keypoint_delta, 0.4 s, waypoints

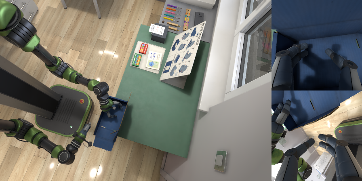R -273 1170 105, 21 70 68, -53 67 -53, 10, tips 0 -14 146, 12 13 147, -12 13 147. L -86 1207 206, 56 80 -20, -47 10 -88, 46, tips 0 32 145, 12 -31 147, -12 -31 146. Base. Camera 1995, 3 96 29, 100 -3 0

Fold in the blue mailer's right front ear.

R500500500t500500500i500500500m500500500 L498521501503499502499500495t500500500m500500500 B500500500
